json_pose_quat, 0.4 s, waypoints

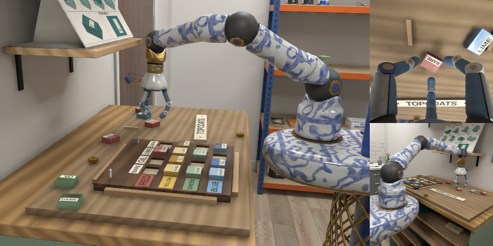R 618 -38 64, 5 1 -100, -45 -89 -3, 54, tips 0 -35 146, 31 18 146, -29 17 146. Base. Camera 334 1241 418, 12 -95 -28, -99 -14 3
{"arm": {"position": [0.618, -0.038, 0.064], "rotation": [0.010, -0.973, 0.230, -0.023], "gripper": 0.054, "thumb": [0.000, -0.035, 0.146], "index": [0.031, 0.018, 0.146], "middle": [-0.029, 0.017, 0.146]}, "base": [0.000, 0.000, 0.000]}

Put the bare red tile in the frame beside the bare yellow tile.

{"arm": {"position": [0.618, -0.038, 0.040], "rotation": [0.010, -0.973, 0.230, -0.024], "index": [0.031, 0.017, 0.146], "middle": [-0.029, 0.016, 0.146]}}
